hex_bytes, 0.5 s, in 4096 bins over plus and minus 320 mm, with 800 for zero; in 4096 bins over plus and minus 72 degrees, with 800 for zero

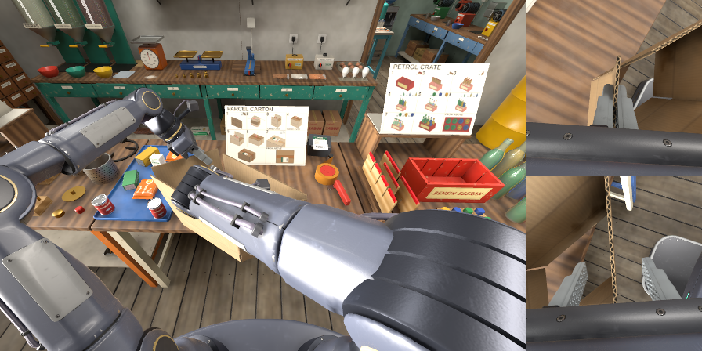R -29 467 290, 34 90 28, 41 13 -90, 65. L -172 433 501, 52 85 11, 40 -12 -91, 3. Base. Head 0 45. Camera 1594, 0 71 71, 100 0 0

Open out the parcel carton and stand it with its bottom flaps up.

7F78008157FD7FE801FF9800800800800800800FF6800800800800800
